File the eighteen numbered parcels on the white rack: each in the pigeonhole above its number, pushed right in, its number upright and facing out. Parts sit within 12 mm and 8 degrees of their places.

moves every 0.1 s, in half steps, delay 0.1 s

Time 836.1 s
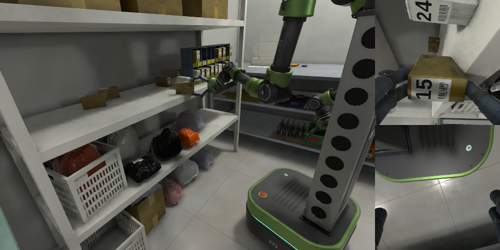C524 R690651489500600500440500580126t500425646i512574647m488574647e722538455 L507568525400505498505600500063t500540645i512460646m488460647e590558445

L530436511500510503500
L555420521500516503500
L576410530501520504500
L591410541501526504500
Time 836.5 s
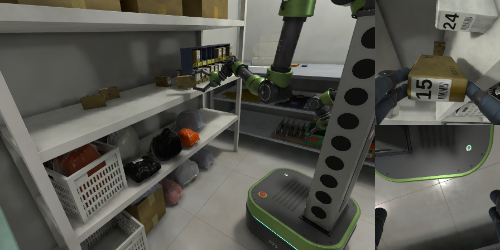C524 R690651489500600500440500580126t500425646i512574647m488574647e722538455 L510560526400505502505600500063t500540645i512460646m488460647e591558445

L597418551500530503500
L600428564498536501500
L604438577499542498500
L603446588500546497500
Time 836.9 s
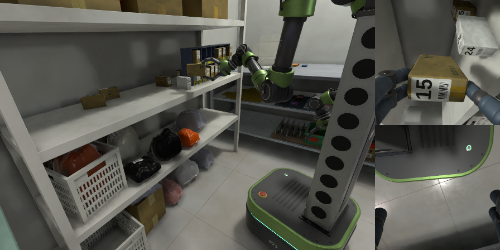C524 R690651489500600500440500580126t500425646i512574647m488574647e722538455 L528544535402504520503600499063t500540645i512460646m488460647e593558446

L600450594500548497500
L586456590502544499500
L566460583500540500500
L539468575500534500500
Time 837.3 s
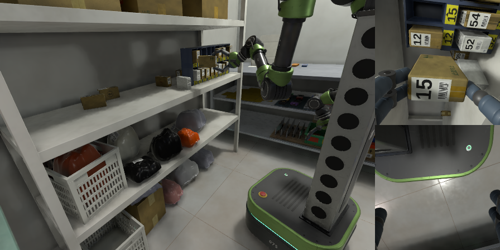C524 R690651489500600500440500580126t500425646i512574647m488574647e722538455 L545535551411505545505600498063t500540645i512460646m488460647e595557451

L515474566500528500500
L495482552500520500500
L487488537500512500500
L489494520500506500500
